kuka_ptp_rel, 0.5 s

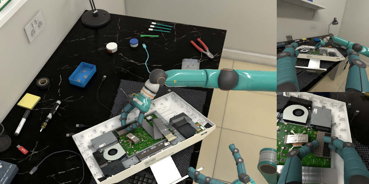R joints 141 14 -41 20 -102 63 -111, 797 158 45, 40 62 -67, 80 -59 -7, 18, tips 0 -20 144, 12 8 142, -12 22 146. L joints 43 80 77 112 -64 79 -89, 438 375 279, 75 -66 -7, -66 -75 3, 126, tips 0 75 145, 12 -74 147, -12 -74 147. Torso joints 133. Camera 456 903 1115, 24 -64 -73, -95 -30 -5

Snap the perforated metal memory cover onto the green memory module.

R: PTP_REL {A1 -0.62, A2 0.87, A3 0.07, A4 1.59, A5 -0.02, A6 -0.37, A7 0.30}
R: GRIP(33.5)
R: SET_thumb({thumb_x 0.0, thumb_y -21.5, thumb_z 6.8})
R: SET_index({index_x 0.0, index_y 21.2, index_z 4.4})
R: SET_middle({middle_x 0.0, middle_y 19.4, middle_z 5.2})
L: PTP_REL {A1 0.01, A2 -0.03, A3 0.08, A4 -0.01, A5 0.02, A6 0.07, A7 0.00}
